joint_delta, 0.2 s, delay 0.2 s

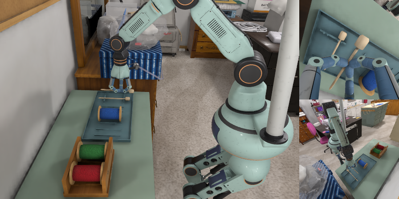R joints 8 32 93 2 44 -109, 508 -78 85, 0 -1 -100, -17 99 -1, 3, tips 0 -12 133, 6 5 133, -7 5 132. Torso joints 222. Camera 259 894 659, 9 -85 -52, -99 -13 5

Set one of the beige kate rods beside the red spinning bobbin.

R401447605478455614497t500503498i497498498m503498498
